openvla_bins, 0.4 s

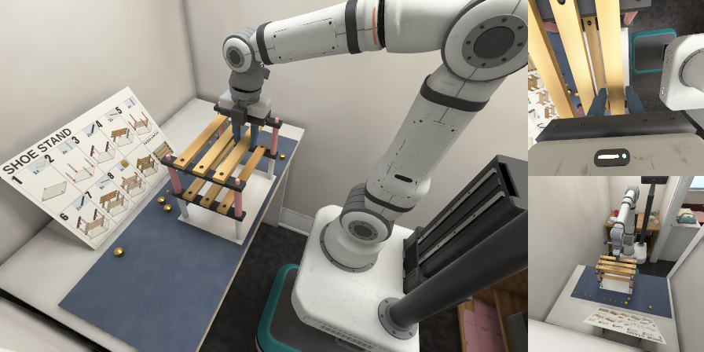R -48 -94 666, -6 68 74, 93 31 -21, 35. Base. Camera 1572, 6 -67 -74

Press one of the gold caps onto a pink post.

135 99 111 127 145 146 81 128 128 128
